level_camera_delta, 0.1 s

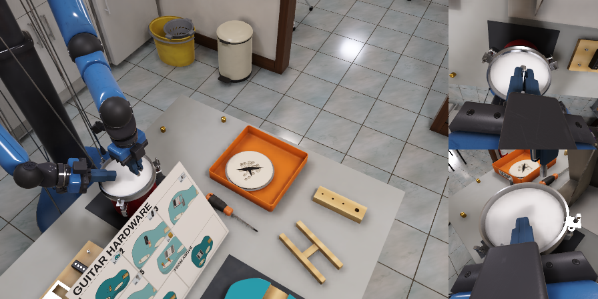R -372 946 667, 86 43 27, 30 0 -95, 0. L -281 878 646, 0 100 0, -59 0 -81, 8. Base. Camera 1100, -3 78 63, 100 3 0

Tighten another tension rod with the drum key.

R499507501500500502501 L509499513501446501493 B500500500
